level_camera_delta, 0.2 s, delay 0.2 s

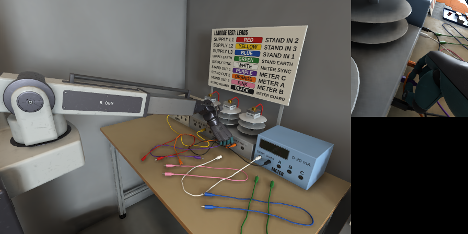R 272 521 901, 24 92 32, 55 15 -82, 0, tips 16 37 105, 19 56 103, 7 33 72, -8 29 66, -17 31 57. Base. Camera 557, 0 38 92, 100 -1 0

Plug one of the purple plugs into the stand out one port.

R498495499500500500505t501494500i498509502m499504514r499502510l499501513 B500500500
